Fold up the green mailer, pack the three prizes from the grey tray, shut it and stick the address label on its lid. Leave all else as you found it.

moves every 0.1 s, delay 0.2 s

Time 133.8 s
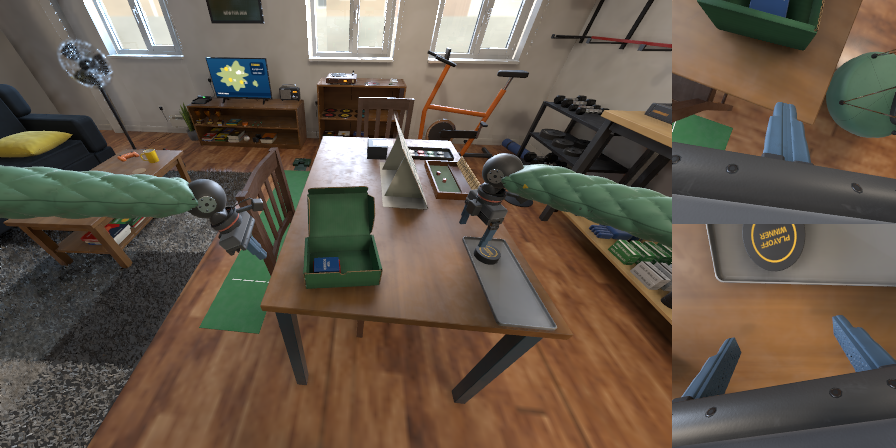C541 R609633393500600500516500401096e681569291 L449629367542591502506500400000e324536303 E500540

R538528503
R523527502
R509513500
hold
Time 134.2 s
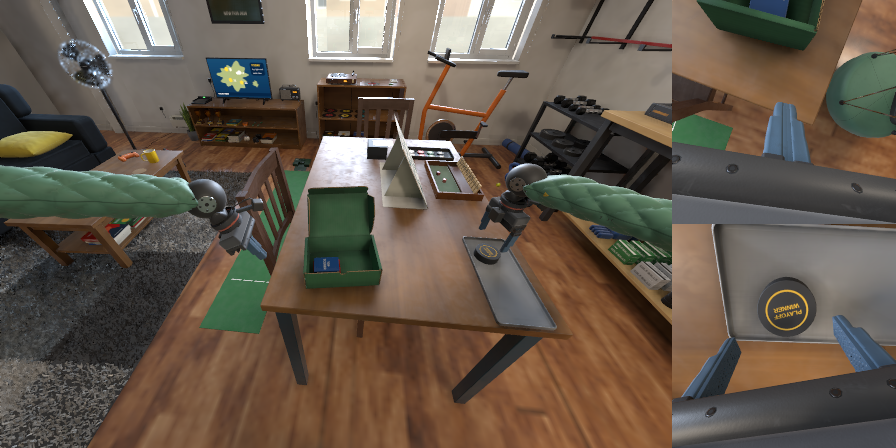C541 R628643395500600499517499401096e684570283 L449629367542591502506500400000e324536303 E500540

hold
R499498499
hold
hold
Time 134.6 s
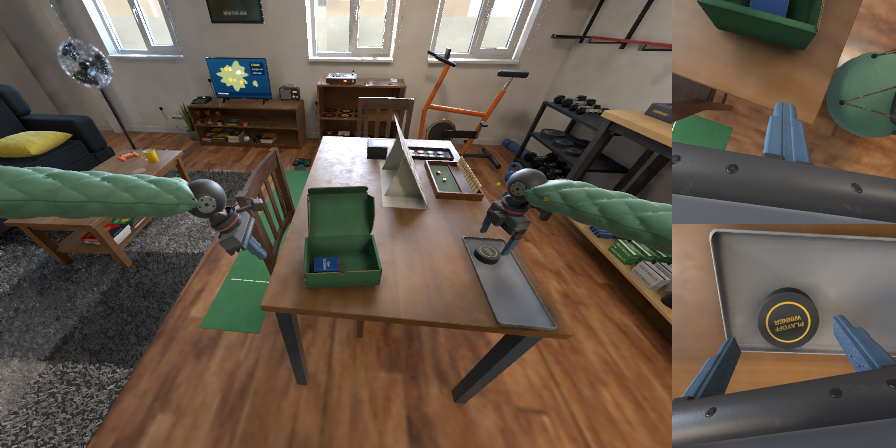C541 R629644395500600500517500401096e684571283 L449629367542591502506500400000e324536302 E500540

R498498500
hold
R498498499
hold
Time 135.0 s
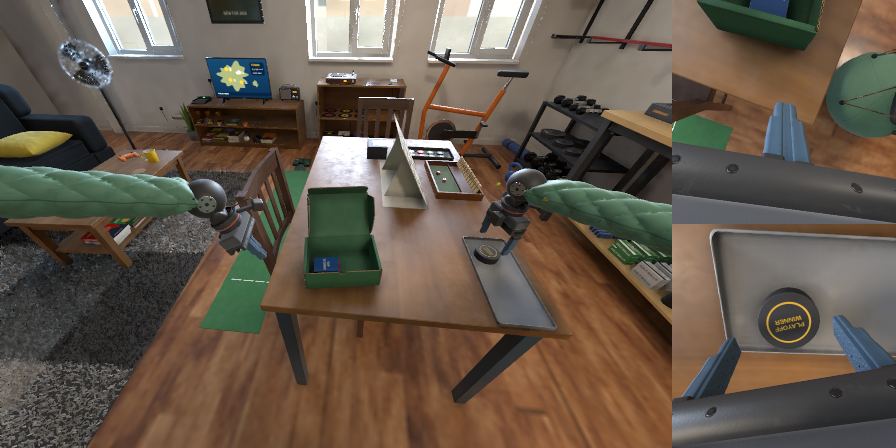C541 R628644396500600500517500401096e684571283 L449629367542591502506500400000e324536303 E500540

hold
R499515496
R499530493
R499534494e496510506
R499526498e495507509
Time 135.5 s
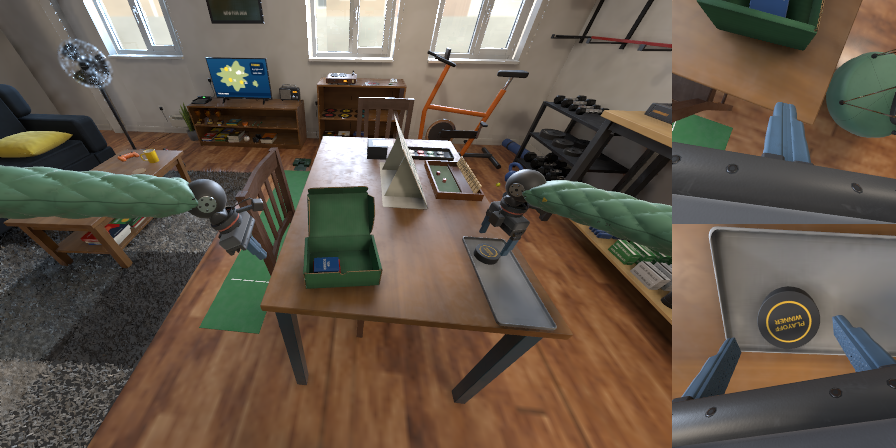C541 R628647395500600500517500401096e684571283 L449629367542591502506500400000e325536303 E500540

R498515499
hold
R499498499
R500498499501499500495
